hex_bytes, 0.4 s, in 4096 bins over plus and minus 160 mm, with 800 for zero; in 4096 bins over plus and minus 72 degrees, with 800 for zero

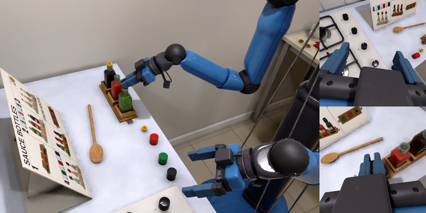R -71 720 870, -78 62 -4, -6 0 100, 8. L 128 602 407, -81 57 17, 20 0 98, 94. Base. Camera 876, 6 69 72, 100 -8 0

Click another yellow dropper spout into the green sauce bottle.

84C8047BD800800800FF1800800800800800800000800800800
